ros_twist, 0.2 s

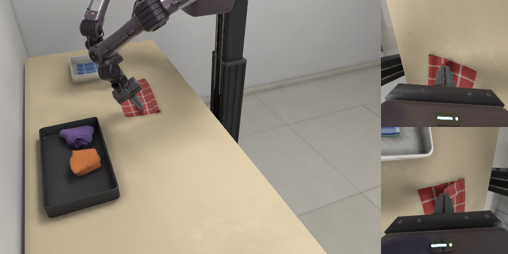R 403 -115 50, -50 6 -86, -86 5 50, 2. L 392 164 45, -50 -1 -87, 86 -5 -50, 2. Base. Camera 632 1336 803, -30 -75 -60, -93 37 0

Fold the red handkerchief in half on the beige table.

right_twist: {linear: {x: 0.053, y: -0.009, z: -0.048}, angular: {x: 0.02, y: 0.04, z: 0.00}}
right_gripper: {position: 0.003}
left_twist: {linear: {x: 0.054, y: -0.008, z: -0.038}, angular: {x: 0.01, y: 0.04, z: 0.00}}
left_gripper: {position: 0.003}
cmd_vel: {linear: {x: 0.000, y: 0.000}, angular: {z: 0.00}}
